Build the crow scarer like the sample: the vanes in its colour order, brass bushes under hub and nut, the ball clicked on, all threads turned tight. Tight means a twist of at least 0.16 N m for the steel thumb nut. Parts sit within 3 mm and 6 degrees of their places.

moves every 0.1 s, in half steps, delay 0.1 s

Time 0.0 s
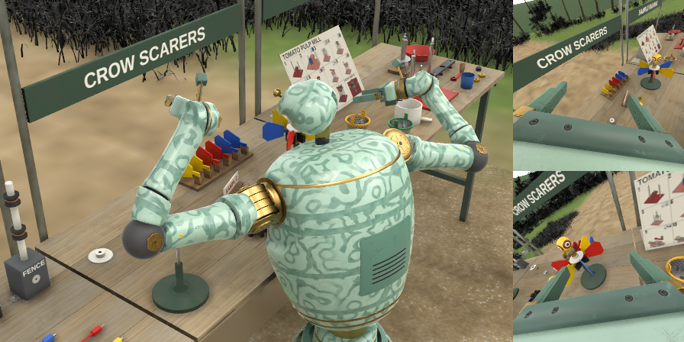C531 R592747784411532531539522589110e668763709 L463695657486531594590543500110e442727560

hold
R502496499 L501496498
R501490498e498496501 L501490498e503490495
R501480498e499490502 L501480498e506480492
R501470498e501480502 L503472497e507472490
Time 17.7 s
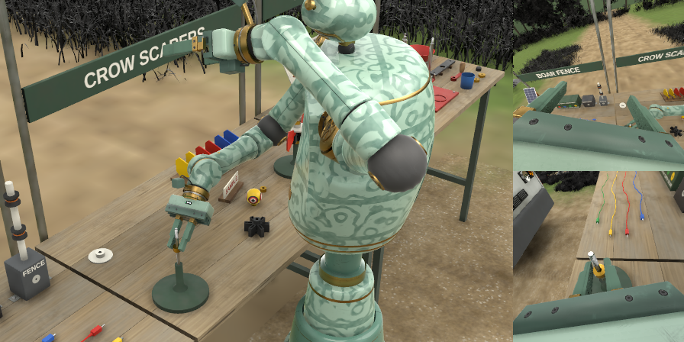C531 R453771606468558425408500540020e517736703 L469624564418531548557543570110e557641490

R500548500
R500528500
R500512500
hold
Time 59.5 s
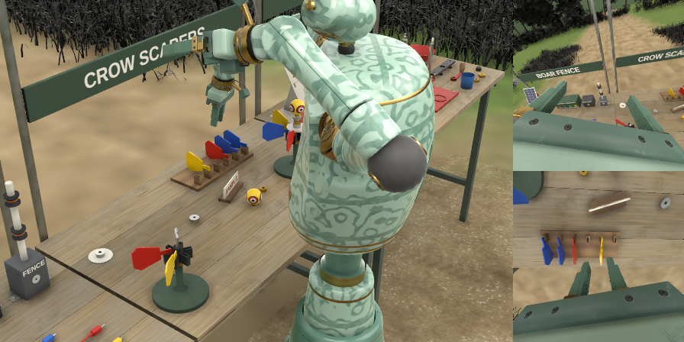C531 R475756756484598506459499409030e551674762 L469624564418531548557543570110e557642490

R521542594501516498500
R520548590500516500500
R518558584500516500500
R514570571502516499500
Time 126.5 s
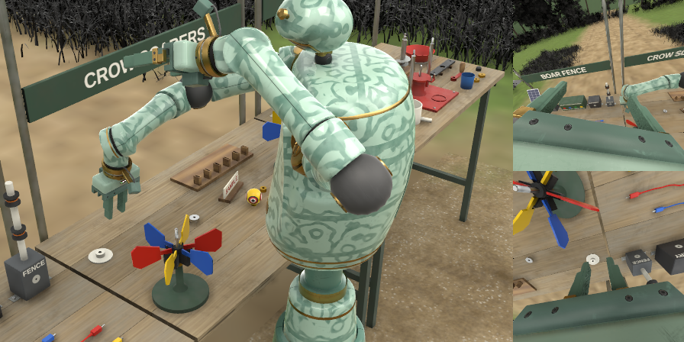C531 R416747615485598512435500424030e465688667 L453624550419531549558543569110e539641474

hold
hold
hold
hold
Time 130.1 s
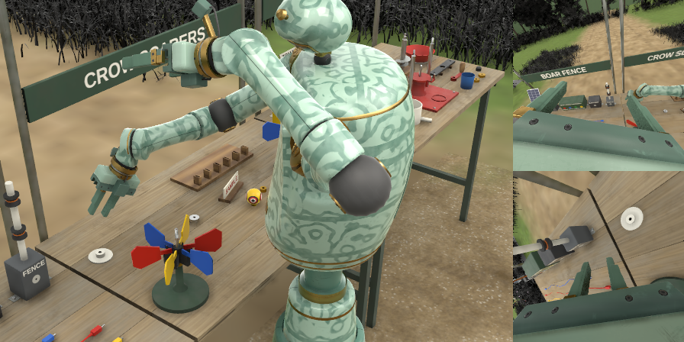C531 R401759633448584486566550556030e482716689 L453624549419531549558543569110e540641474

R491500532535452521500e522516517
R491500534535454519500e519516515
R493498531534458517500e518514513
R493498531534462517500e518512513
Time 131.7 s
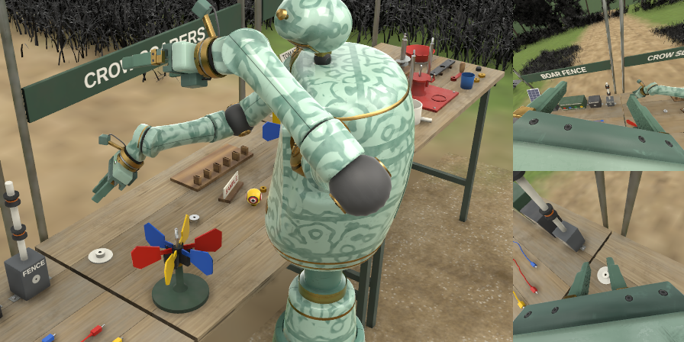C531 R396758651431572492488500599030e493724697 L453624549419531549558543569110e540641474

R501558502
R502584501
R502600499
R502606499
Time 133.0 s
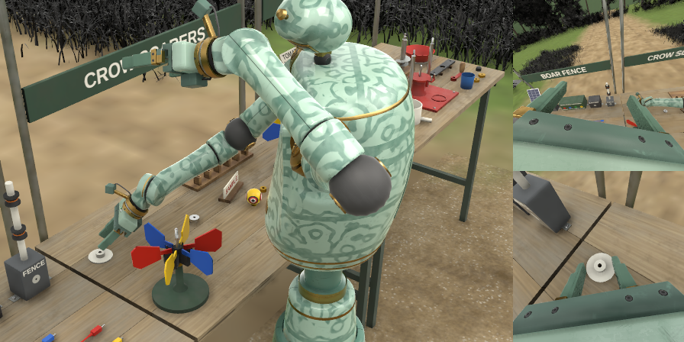C531 R396796651431572492488500599048e494730685 L453624549419531549558543569110e540641474

R486536496
R488532495500500500489
R493522498
R496510501
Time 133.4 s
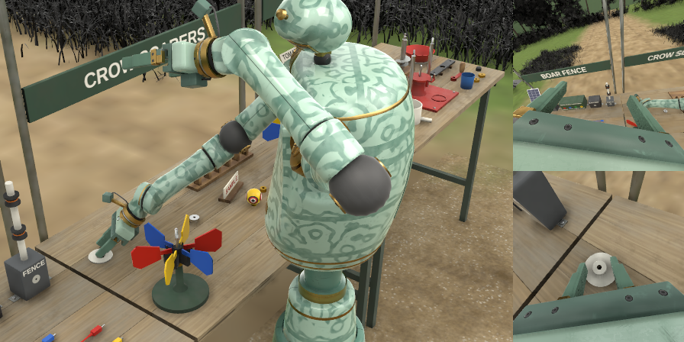C531 R394803650431572492488500599037e491728678 L453624549419531549558543569110e540641474

R498504501
hold
hold
R501500502500500500463
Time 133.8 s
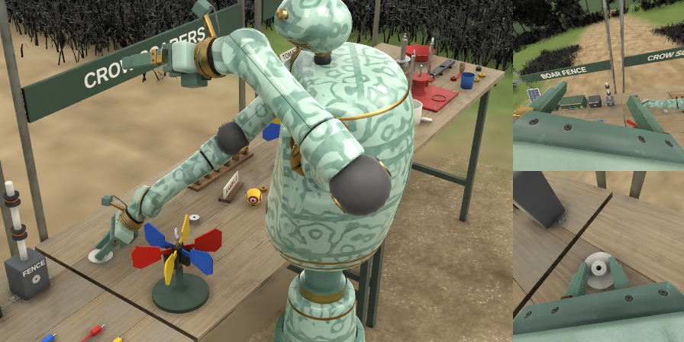C531 R393805650431572492488500599037e489728676 L453624549419531549558543569110e540641474

hold
hold
R502498499
R502494499
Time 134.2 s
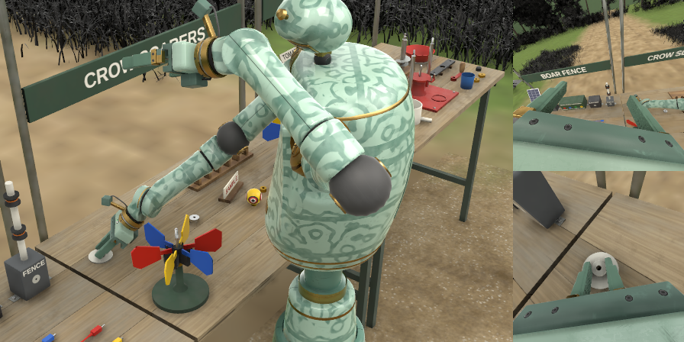C531 R393805650431572492488500599024e490728676 L453624549419531549558543569110e540641474

R500474500
R500450500499500502500
R498426501498500509500
R498406501498500515500e531510547
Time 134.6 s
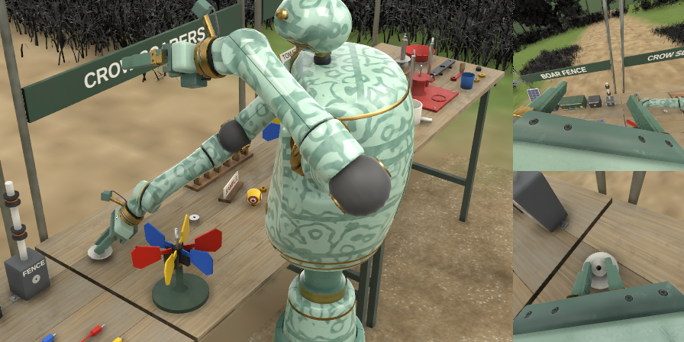C531 R393799650431572491488500599024e491728681 L452624549419531549559543569110e540641474

R498396501499500517500e529510542
R496388499498500521500
R496388499498500521500
R496388499498500521500
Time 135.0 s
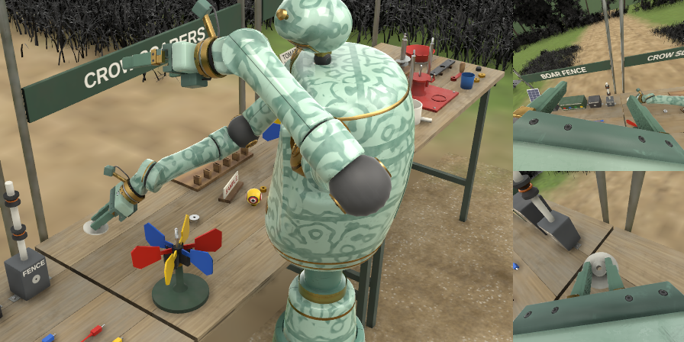C531 R393777650422562491488500599024e497730691 L453624549419531550559543569110e540641474

R496388499497500520500
R498388499497500520500
R498390499496500522500
R496394501497500520500e501494510
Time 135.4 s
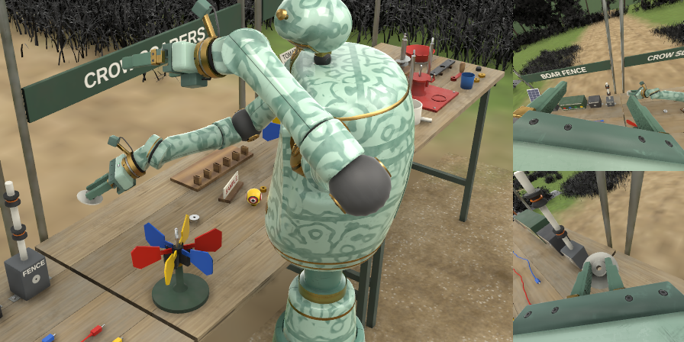C531 R392749650413548490488500599024e499727699 L453624549419531549558543569110e540641474

R498412501498500515500
R499436498500500513500
R499466498
R500490500499500502500
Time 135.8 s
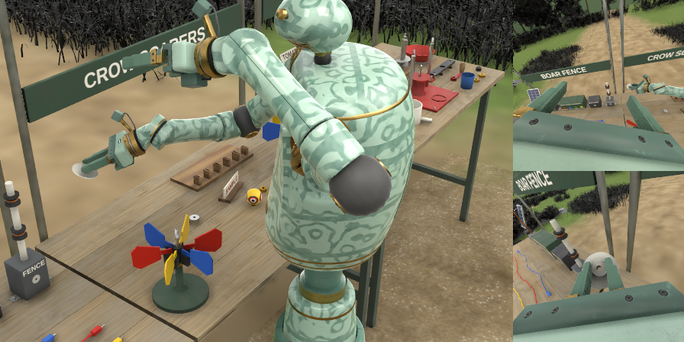C531 R392733650408539489488500599024e498727699 L453624549419531549558543569110e540641474

hold
hold
R500500500
B494502500
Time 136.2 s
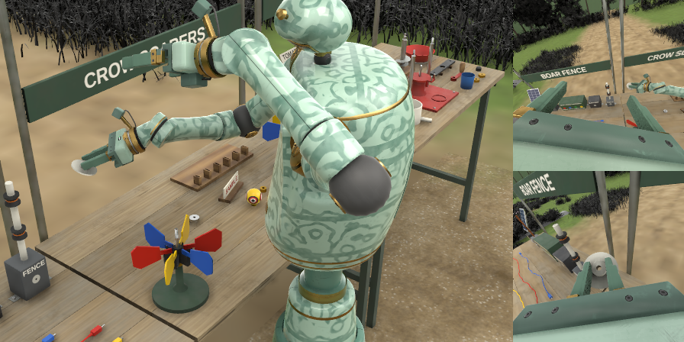C531 R392732650408537489488500599024e498726700 L453624549419531549558543569110e540641474

B484505500
B473508501
B463511501
B456514501
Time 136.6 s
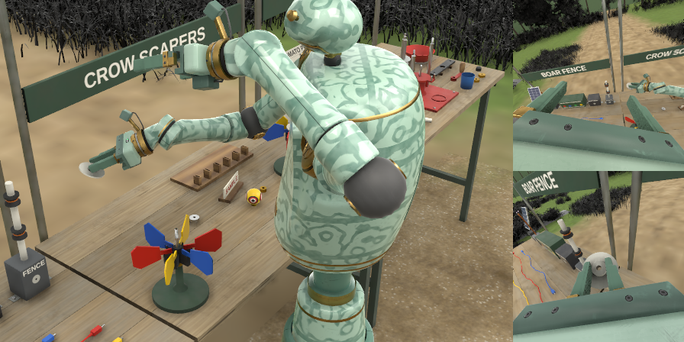C531 R399732647408538489488500599024e504726697 L460624546419531549558543569110e546641472

B453515501
B453514501
B454514501
B458513501
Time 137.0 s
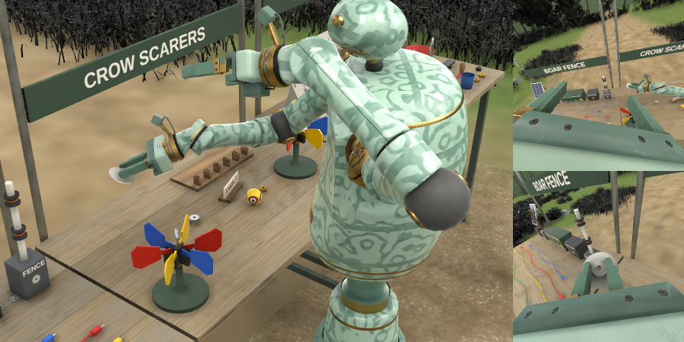C531 R422732638408538488487500599024e529726688 L484624537419531549558543569110e571641462

B466511501
R498500501 B475508501
B486504500
hold
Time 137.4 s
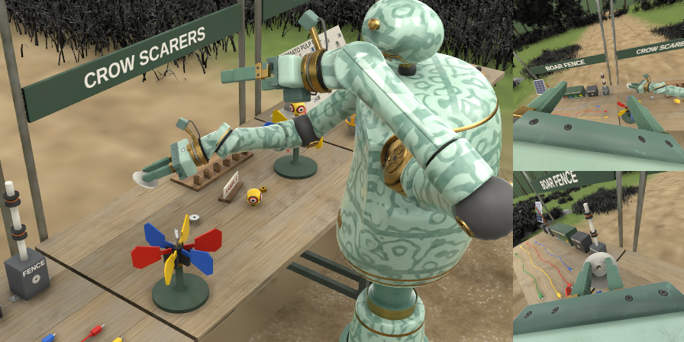C531 R434732633408537488487500599024e540726683 L496624532418531549558543569110e583641458

hold
hold
hold
hold
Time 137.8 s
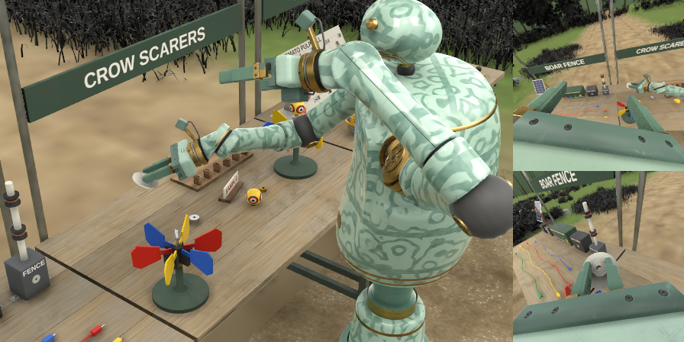C531 R434732633408538488487500599024e540726684 L495624533419531549558543569110e583641458

hold
hold
hold
hold
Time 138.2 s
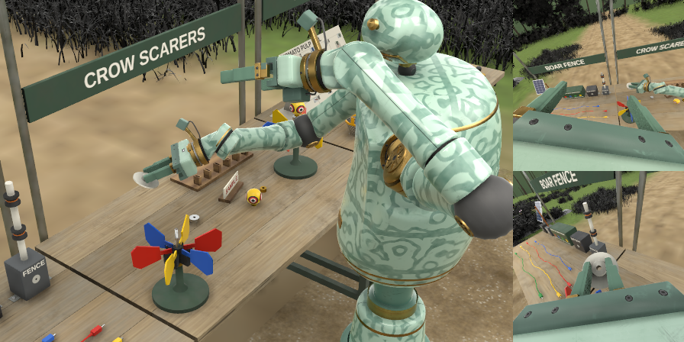C531 R434732633408538488487500599024e540726683 L495624533419531549558543569110e583641458

hold
R523508493502496493500
R547518484504492486500
R570528475505488482500
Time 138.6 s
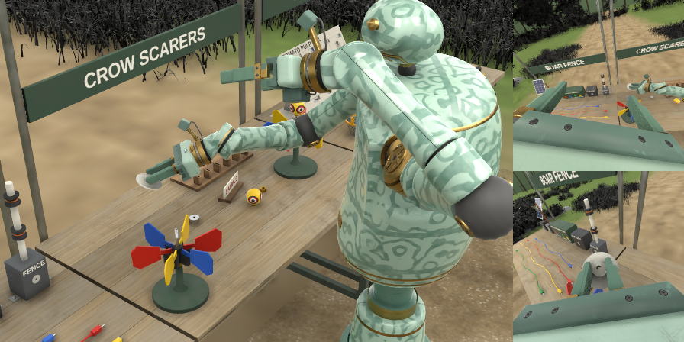C531 R437733632410541487485499599024e540726684 L495624533419531549558543569110e583641458

R583534470506484477500
R589538468507484473500
R587540464507484473500e519508507
R584542459507484473500e516512497
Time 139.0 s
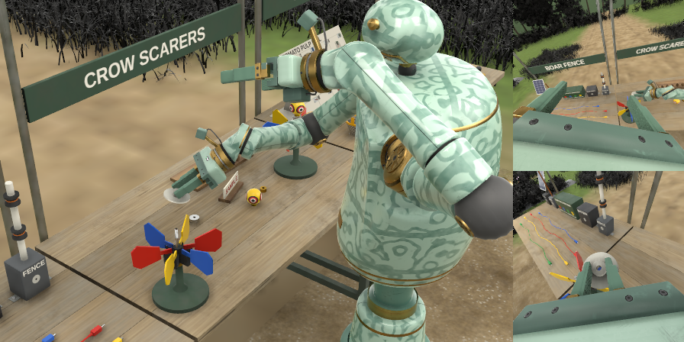C531 R455741625420556480474498597024e546727689 L495624533419531549558543569110e583641458

R573542456507484473500e507510490
R542536459506486477500
R511526466504490484500
R498514480502494491500
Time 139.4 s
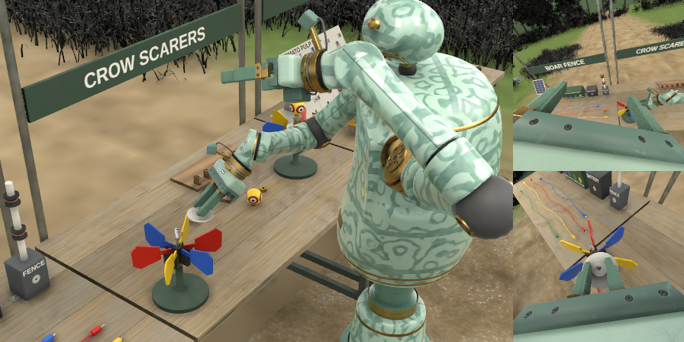C531 R467749617433570475464499593024e547729687 L496624533419531549558543569110e583641458

hold
hold
hold
R485500492
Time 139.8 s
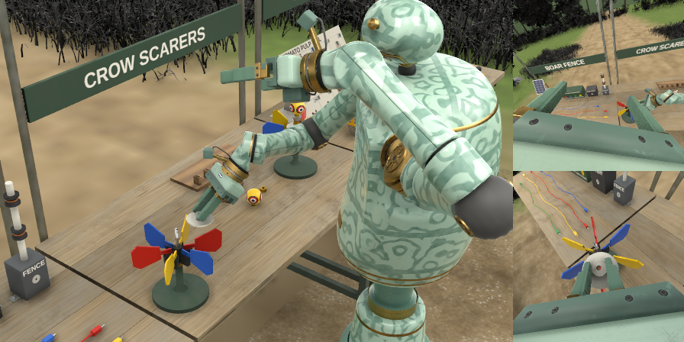C531 R467750615436572474462500593024e545729685 L495624533419531549558543569110e583641458

R468500484
R456500477
R449498475
R456498477
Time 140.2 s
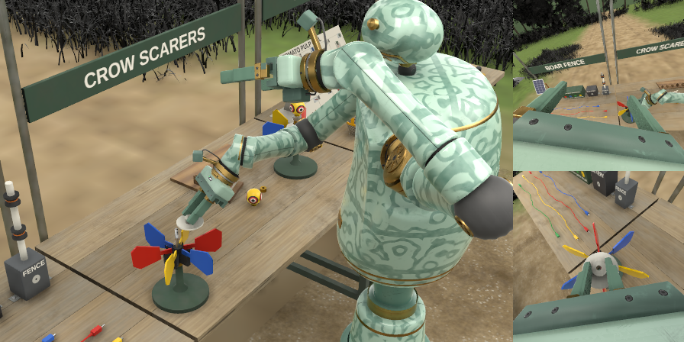C531 R459751611436572474462500593024e541728681 L495624533419531549558543569110e583641458

R468498484
R481500491
R489502497
R496512499
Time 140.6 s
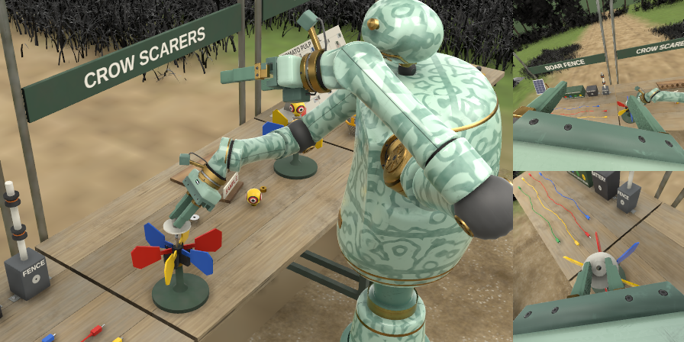C531 R453751608436572474462500593024e535726676 L495624533419531549558543569110e583641458

R499520498
R502516499
hold
hold
